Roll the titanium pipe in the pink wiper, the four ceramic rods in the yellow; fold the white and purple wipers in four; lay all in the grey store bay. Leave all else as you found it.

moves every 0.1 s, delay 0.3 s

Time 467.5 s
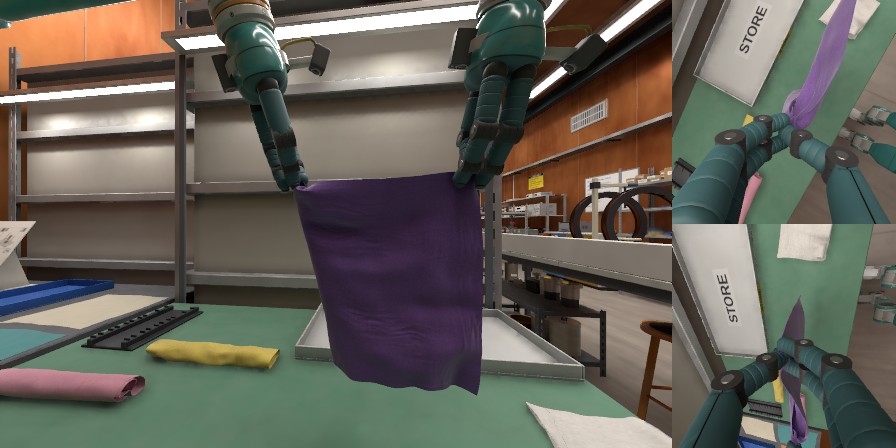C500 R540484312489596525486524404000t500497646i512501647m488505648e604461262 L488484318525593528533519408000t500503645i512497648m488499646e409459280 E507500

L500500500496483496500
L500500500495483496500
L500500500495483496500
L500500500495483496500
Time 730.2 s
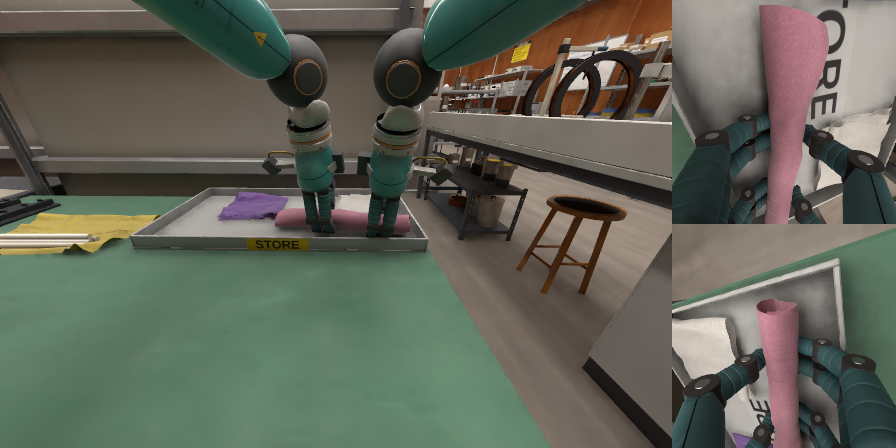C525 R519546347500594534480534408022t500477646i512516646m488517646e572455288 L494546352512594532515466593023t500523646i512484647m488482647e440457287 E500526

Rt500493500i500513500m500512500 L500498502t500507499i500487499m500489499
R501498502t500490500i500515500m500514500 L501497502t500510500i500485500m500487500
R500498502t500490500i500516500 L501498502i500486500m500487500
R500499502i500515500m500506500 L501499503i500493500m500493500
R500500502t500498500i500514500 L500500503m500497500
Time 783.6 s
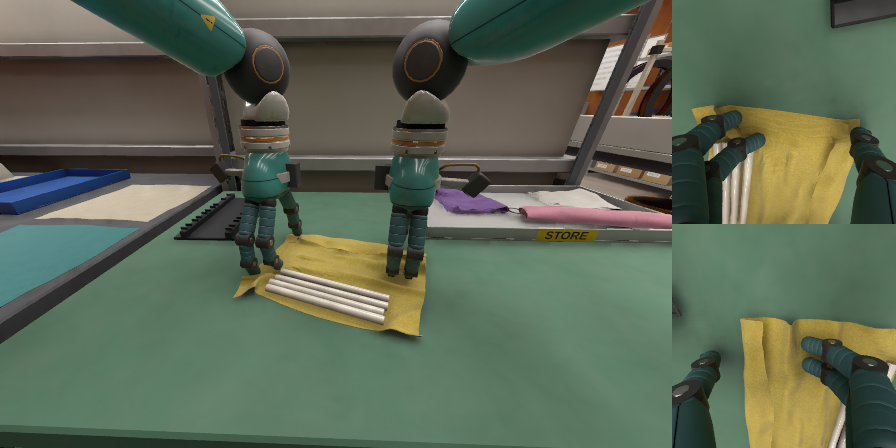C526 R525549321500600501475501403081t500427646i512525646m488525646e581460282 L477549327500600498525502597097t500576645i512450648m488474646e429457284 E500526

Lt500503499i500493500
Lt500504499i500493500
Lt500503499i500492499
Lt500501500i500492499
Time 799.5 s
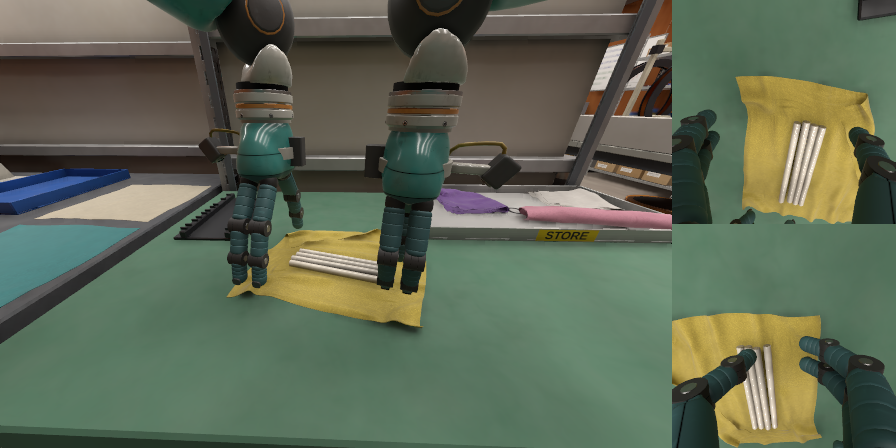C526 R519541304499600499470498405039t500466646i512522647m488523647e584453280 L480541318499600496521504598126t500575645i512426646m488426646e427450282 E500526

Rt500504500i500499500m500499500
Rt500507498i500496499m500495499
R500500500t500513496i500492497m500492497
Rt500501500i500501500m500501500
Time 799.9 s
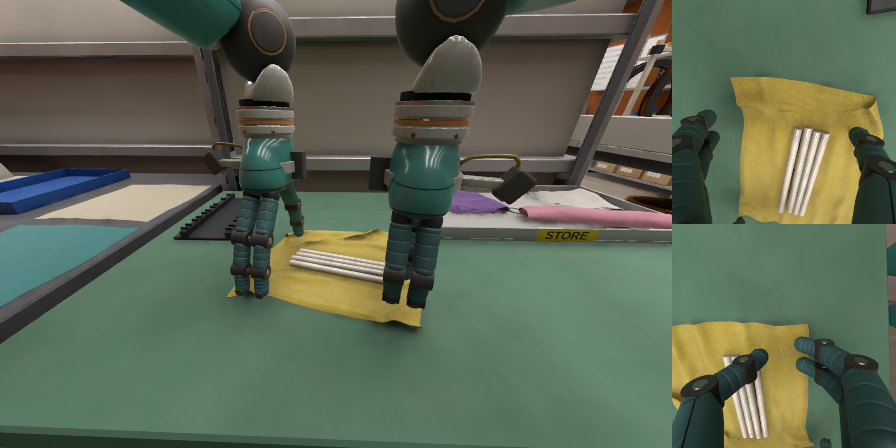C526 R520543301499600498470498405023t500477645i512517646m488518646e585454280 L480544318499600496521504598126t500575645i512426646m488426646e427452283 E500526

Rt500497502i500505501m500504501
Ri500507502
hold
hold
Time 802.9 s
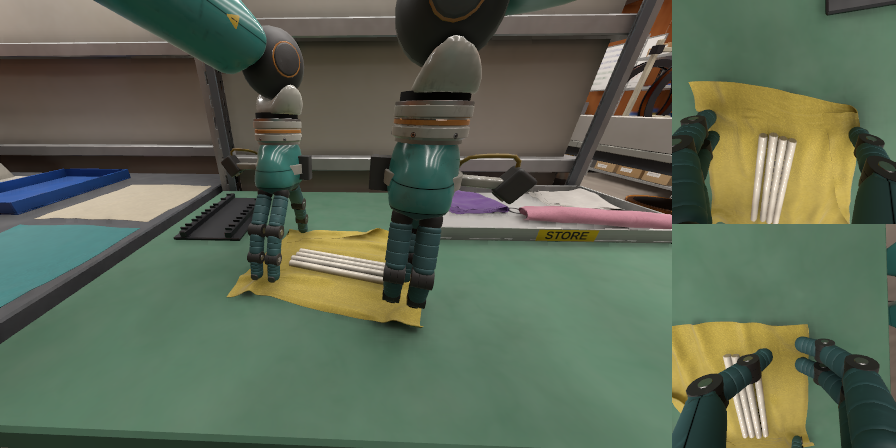C526 R520543301499600498470498405022t500480646i512519647m488518646e585454280 L481547328499600494521506598126t500575645i512426646m488426646e433459285 E500526

L498496489
L498501489
L498505491
L499507495
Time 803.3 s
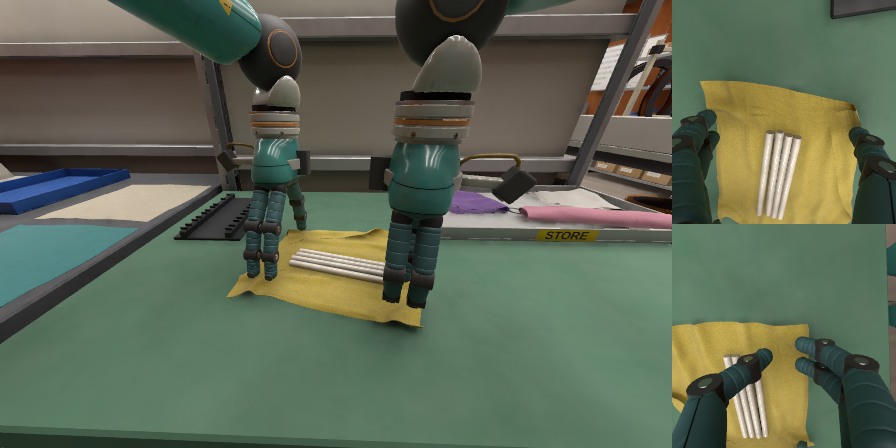C526 R520543301499600498470498405022t500480646i512519647m488518646e585454280 L480545326499600494521506598126t500575645i512426646m488426646e432457284 E500526

L500506499
L500504500
hold
hold
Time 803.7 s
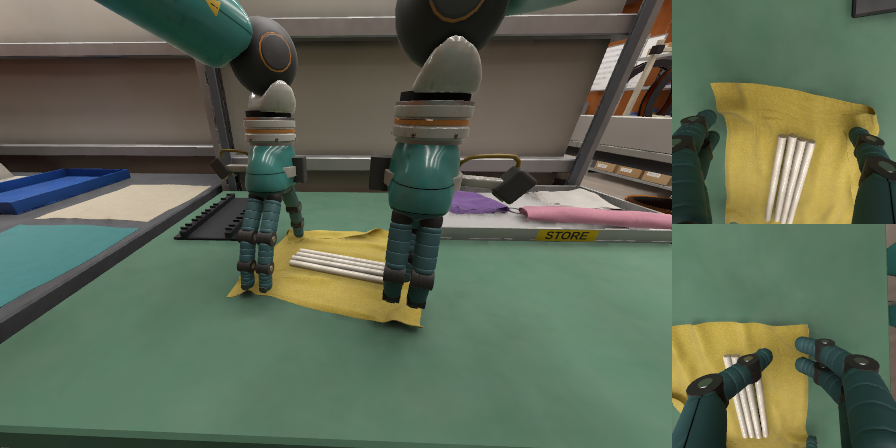C526 R520543301499600498470498405022t500480646i512519647m488518646e585454280 L480547323499600494521506598126t500575645i512426646m488426646e429456284 E500526

L501500503
L501500507
L501500508
L501500507
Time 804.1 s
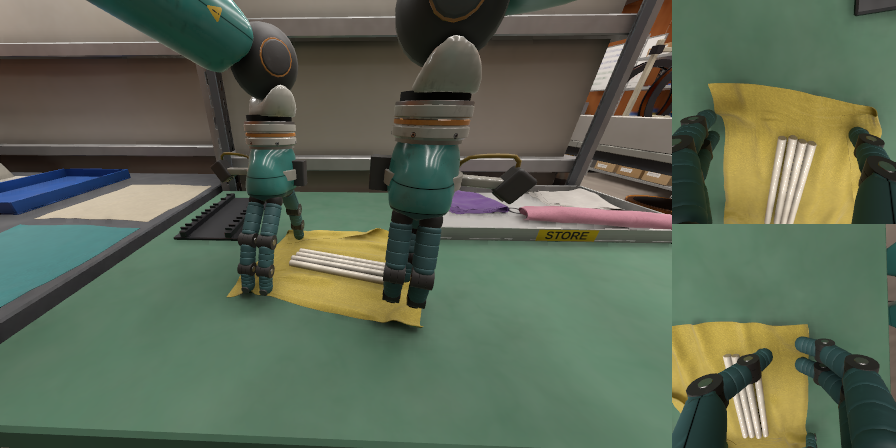C526 R520543301499600498470498405022t500480646i512519647m488518646e585454280 L479548323499600494521506598126t500575645i512426646m488426646e429457284 E500526

L501500507
L501500508
L501500508
L501500507
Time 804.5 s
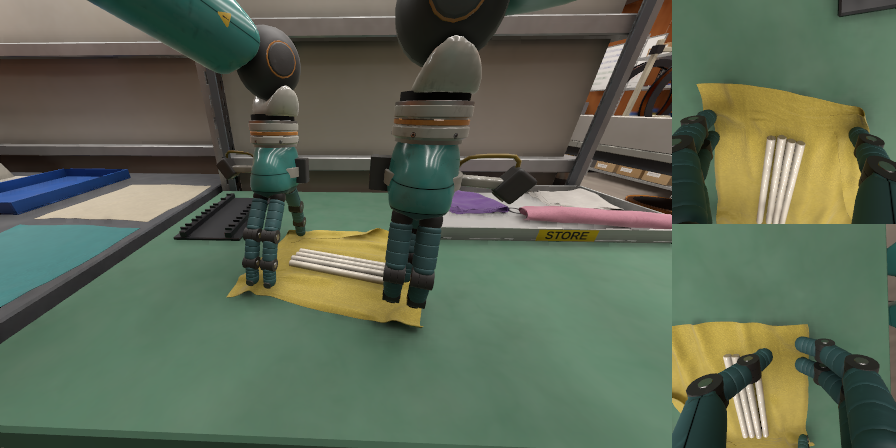C526 R520543301499600498470498405022t500480646i512519647m488518646e585454280 L480548327499600494521506598126t500575645i512426646m488426646e432459284 E500526

L501500504
hold
hold
L500497499
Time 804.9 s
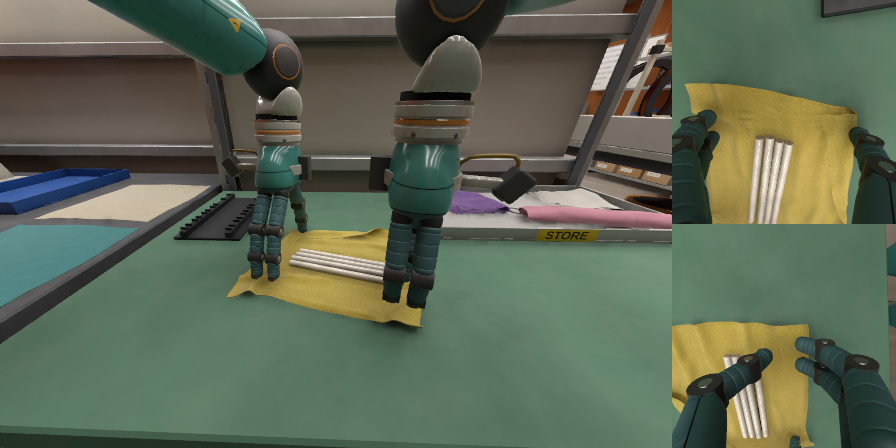C526 R520543301499600498470498405022t500480646i512519647m488518646e585454280 L480548330499600494521506598126t500575645i512426646m488426646e433460285 E500526

L499494498
L499494493
L498498487
L498502485
L498504487
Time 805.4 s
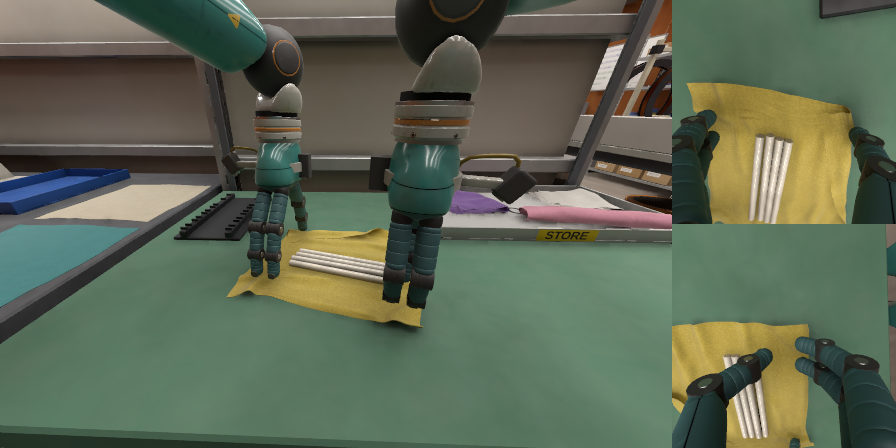C526 R520543301499600498470498405022t500480646i512519647m488518646e585454280 L480546329499600494521506598126t500575645i512426646m488426646e432458284 E500526

L499505493
L500504498
L500503500
hold
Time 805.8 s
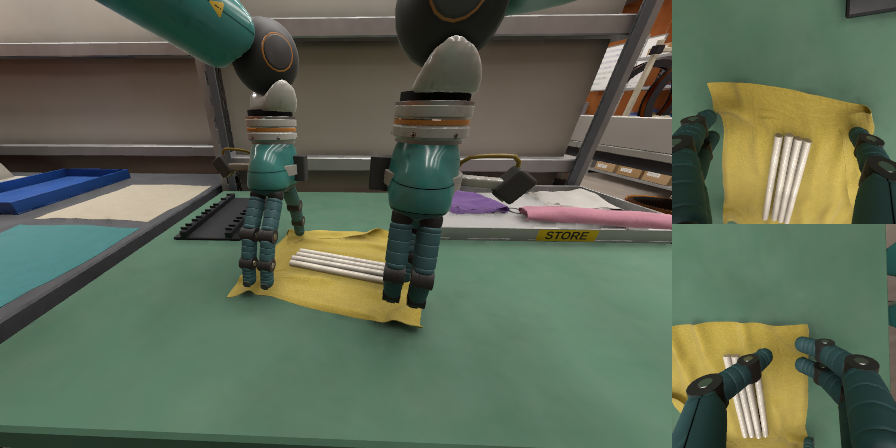C526 R520543301499600498470498405022t500480646i512519647m488518646e585454280 L480547323499600494521506598126t500575645i512426646m488426646e430457284 E500526

hold
hold
hold
hold
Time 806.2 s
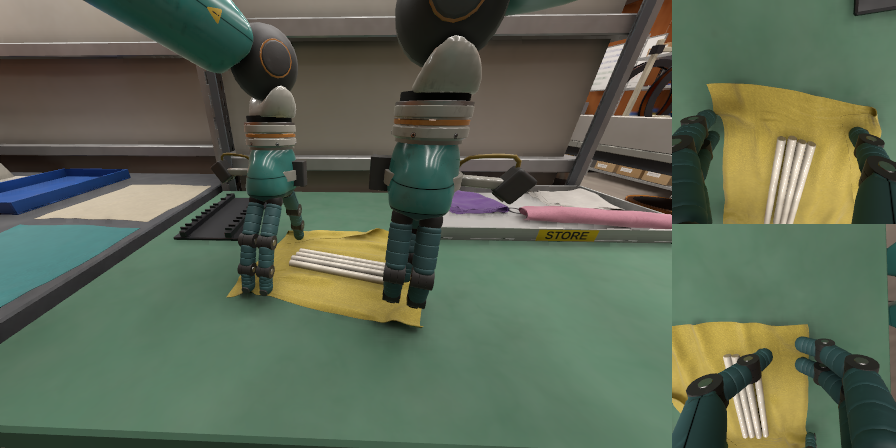C526 R520543301499600498470498405022t500480646i512519647m488518646e585454280 L479548323499600494521506598126t500575645i512426646m488426646e429457284 E500526

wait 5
Lt500501500
hold
hold
L500501500t500500501
hold
hold
hold
Lt500499500
hold
Lt500499500
Lt500498500
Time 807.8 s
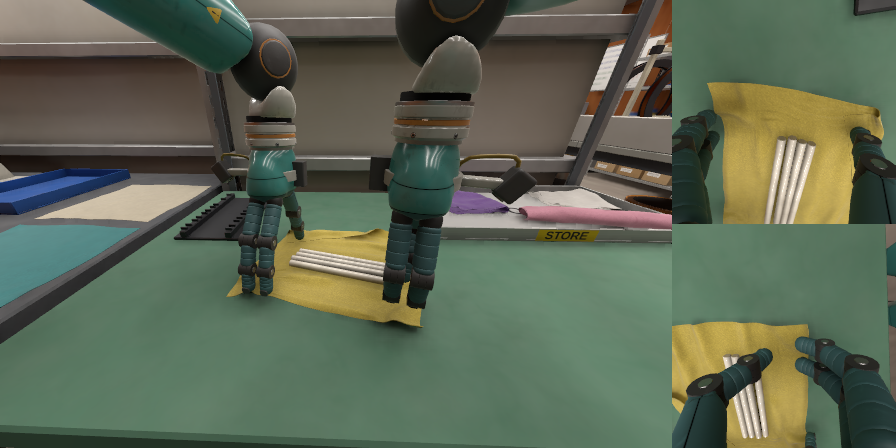C526 R520543301499600498470498405022t500480646i512519647m488518646e585454280 L479548323499600495521505598126t500576645i512426646m488426646e429457284 E500526

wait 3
L501500503t500499501
L501500506
L501501508
L501501508
L501501508
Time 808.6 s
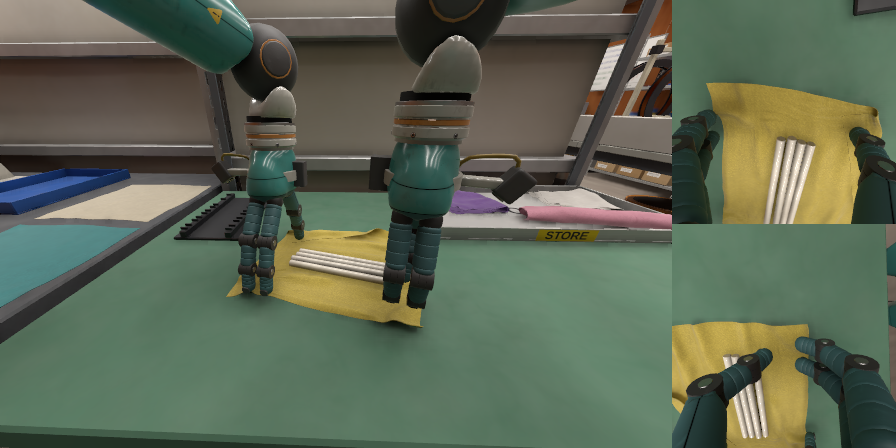C526 R520543301499600498470498405022t500480646i512519647m488518646e585454280 L480548324499600495521506598126t500575645i512426646m488426646e430457284 E500526

L501501507
L500501508
L500501508
Lt500501499
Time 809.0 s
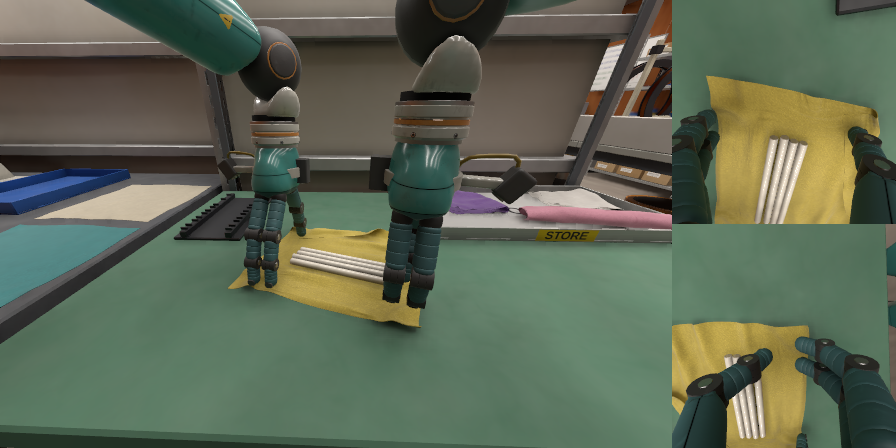C526 R520543301499600498470498405022t500480646i512519647m488518646e585454280 L480548327499600495521505598126t500574646i512426646m488426646e432459284 E500526

hold
hold
Lt500501499
Lt500501500
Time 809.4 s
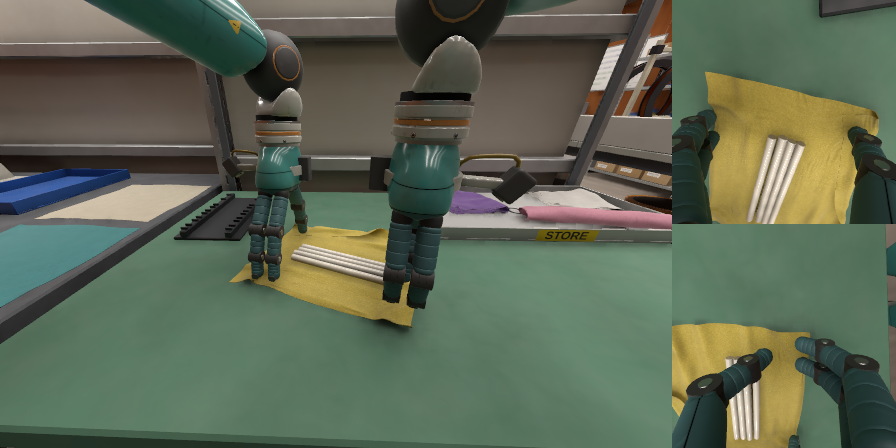C526 R520543301499600498470498405022t500480646i512519647m488518646e585454280 L480548330499600495521505598126t500574646i512426646m488426646e433460285 E500526

L500499500t500491500i500509500m500509500
L500496500t500487500i500513500m500512500
R500500500500501500500 L500492501500501500500t500488500i500512500m500512500
R499500499500502500500 L500488500500502500500t500491500i500512500m500511500
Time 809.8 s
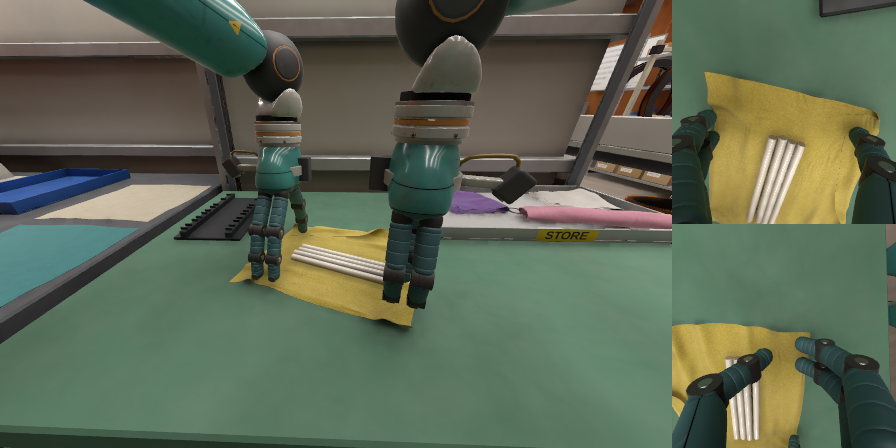C526 R520543301499600498470498405022t500480646i512519647m488518646e585454280 L480548330499600495521506598126t500575645i512426646m488426646e433460285 E500526

R499501499 L498488498500503500500t500494500i500512500m500511500
R499501500500501500500 L495490495501506500500t500494500i500512500m500511500
R499501500500502500500 L493493492502507500500t500494500i500512500m500511500e489487497
R499501499500502500500 L492495491501507500500t500493500i500512500m500512500e488487496
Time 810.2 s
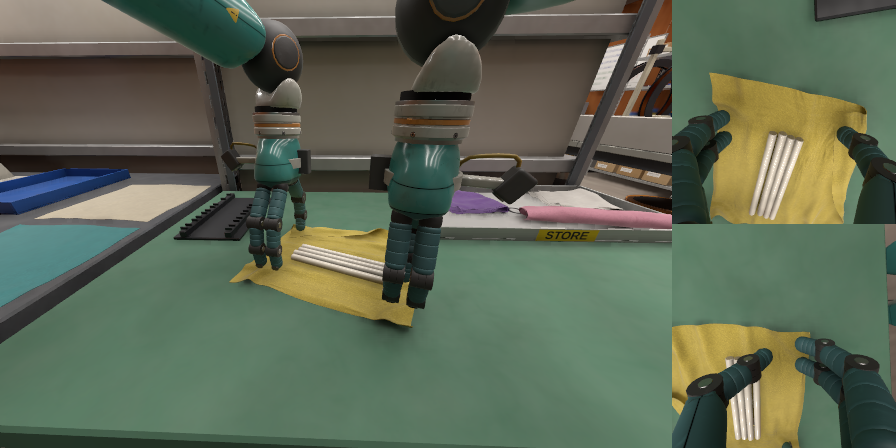C526 R520543300499600498468498405022t500480646i512519647m488518646e585454280 L480545330499600495522505597104t500561646i512441647m488440647e433459284 E500526

R499501499500502500500e498497500 L492496490501506499500t500492500i500512500m500512500
L493497489501506499500t500492500i500512500m500512500
R499499500500501500500 L493499489501505500500t500491500i500512500m500512500
R499501499500502500500 L494502488t500491500i500512500m500512500
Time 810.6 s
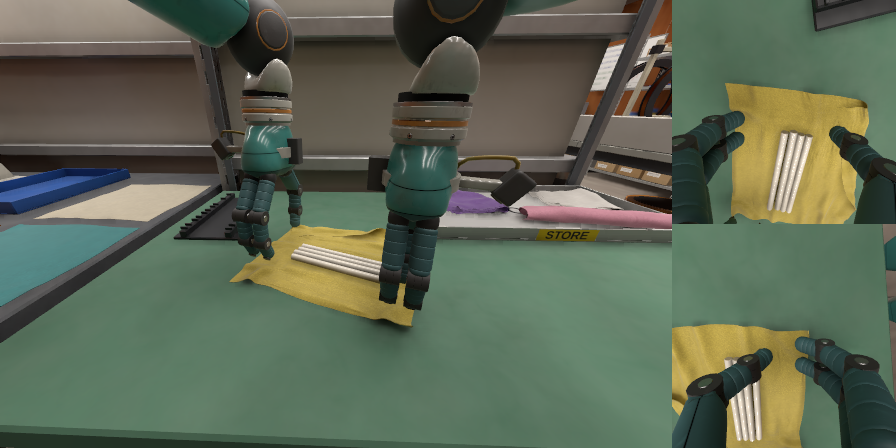C526 R519543300499600498466498406022t500480646i512519647m488518646e585454280 L478542327499600497531504595082t500554646i512455647m488454647e428454283 E500526

R500501500500502500500 L496503488t500491500i500512500m500512500
R500501500 L496504488t500489500i500512500m500512500
R499501499500501500500 L497505490t500488500i500505500m500506500
L498504493t500488500i500505500m500506500
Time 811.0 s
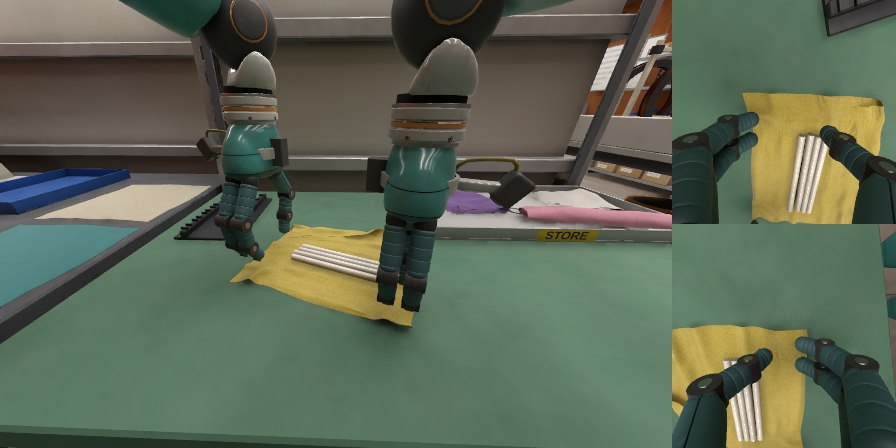C526 R519543300499600498464498407022t500480646i512519647m488518646e584453280 L475541322499600498538502593058t500543646i512469647m488468647e423451282 E500526

R500500500500501500500 L499503496t500487500
Lt500497499i500504499m500504499
Lt500488496i500511497m500511497
Lt500497499i500501499m500502499
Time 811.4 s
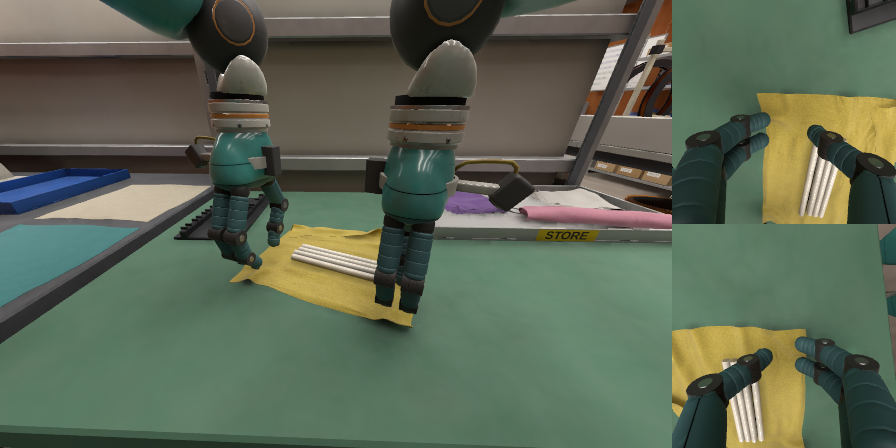C526 R519544300499600499462498407022t500480646i512519647m488518646e584453280 L474543317499600498537502593035t500530646i512479647m488478647e421450281 E500526

Lt500489497i500506498m500506498
Lt500501502i500495502m500495502
hold
hold
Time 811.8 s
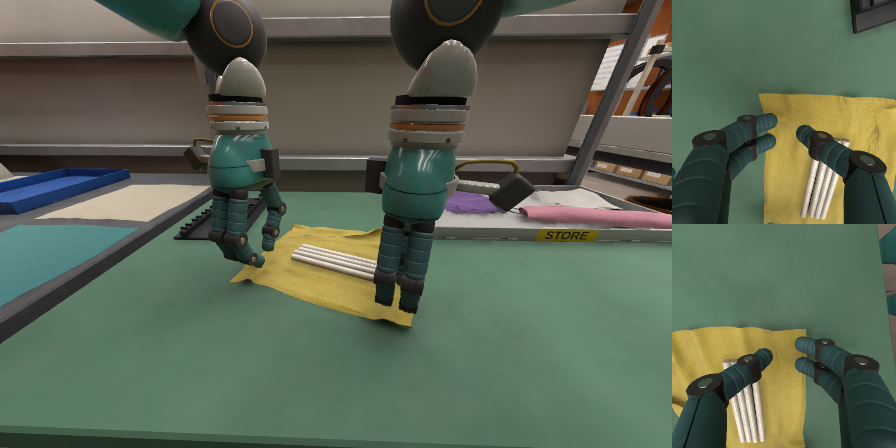C526 R519544300499600498462498408022t500480646i512519647m488518646e584453280 L473543317499600498537502593016t500519644i512486645m488486645e421450281 E500526

Lm500498500
L500501500
R499502500 L500503500i500499500
R499504501 L500505500
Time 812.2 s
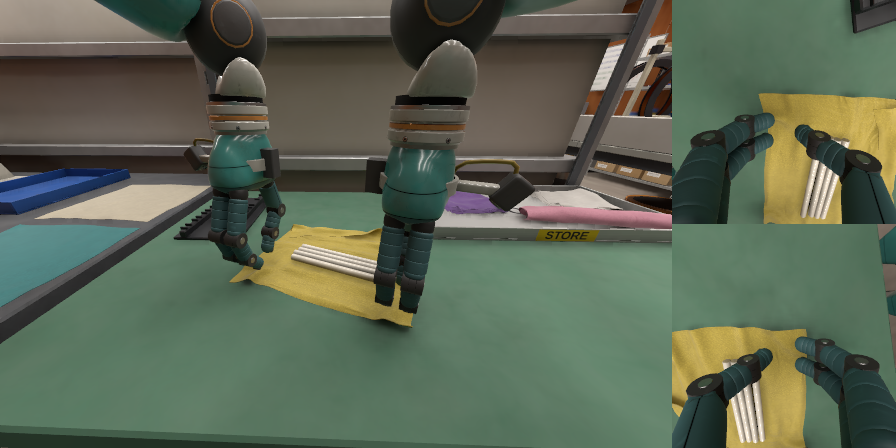C526 R519544300499600498462498408022t500480646i512519647m488518646e584453280 L473543317499600498537502593021t500520645i512482647m488481647e421450281 E500526

R499506501 L500506500
R498507501 L500507500
R498507500 L500508499
R499506500 L500507499
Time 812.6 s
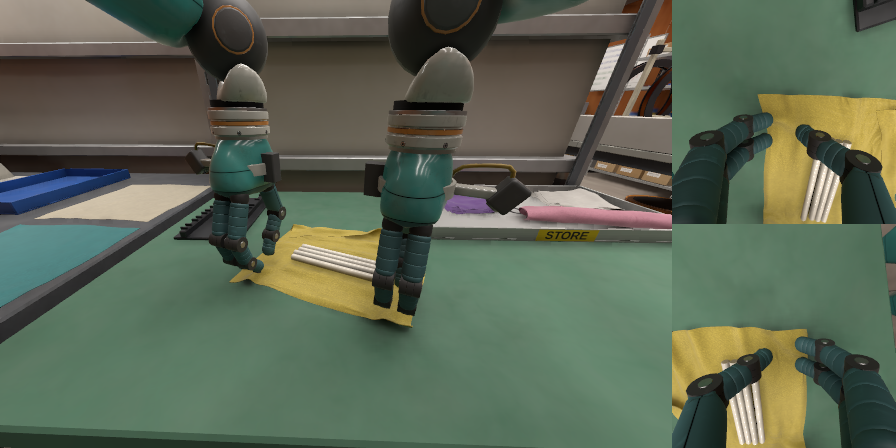C526 R518545300499600499462498408022t500480646i512519647m488518646e583454281 L474545317499600498537502593022t500520646i512481647m488481646e421451281 E500526

R499504500 L500504500
R499502500 L500502501
hold
L500501500
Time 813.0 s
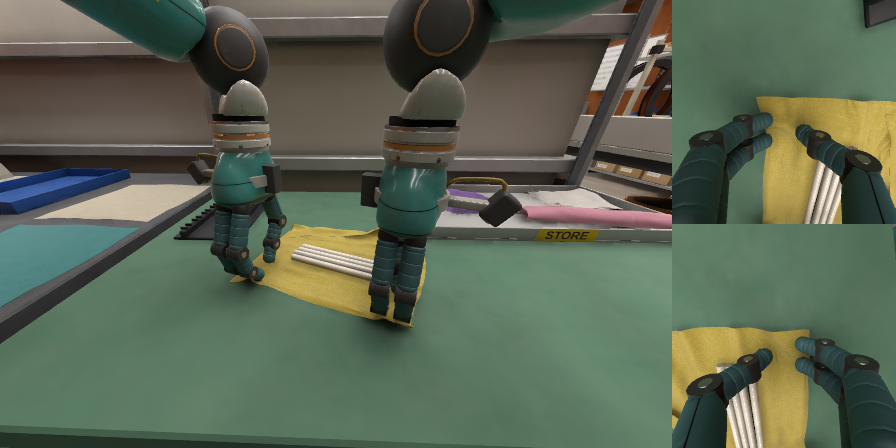C526 R518547300499600498462498408022t500480646i512519647m488518646e582456281 L473548317499600498537502593022t500520646i512481647m488481646e421453281 E500526

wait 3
R500501500
R500502500 L500501500
R500502500 L500503500
R500502500 L500503500
